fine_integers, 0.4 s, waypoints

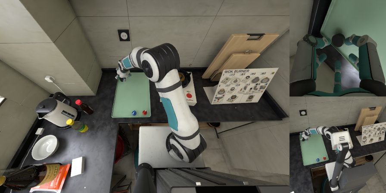R 650 386 98, 41 27 -87, -88 35 -31, 65, tips 0 -40 147, 38 -12 146, 24 33 147, -24 33 147, -39 -13 146. Base. Camera 11 188 759, 53 -1 -85, -1 -100 0
64998,38570,9847,-15474,21234,-335,6485,0,-4046,14655,3837,-1246,14620,2373,3268,14665,-2383,3267,14687,-3860,-1285,14644,0,0,0

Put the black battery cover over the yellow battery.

67659,40278,6759,-17636,24183,-116,5891,0,-3804,14651,3696,-1183,14689,2204,3121,14652,-2212,3065,14662,-3665,-1230,14641,-1,1,1
